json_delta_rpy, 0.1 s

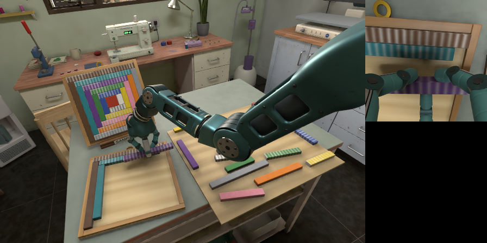R 577 122 68, 0 0 -100, -78 -62 0, 30, tips 0 -22 152, 19 11 151, -21 12 152. Base. Camera 73 330 583, 64 -48 -60, -64 -76 -7

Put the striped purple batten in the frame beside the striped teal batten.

{"arm": {"position": {"x": 6.4, "y": 16.4, "z": -0.3}, "rotation": {"roll": -0.1, "pitch": 0.2, "yaw": -1.0}, "grip": 0.10}}
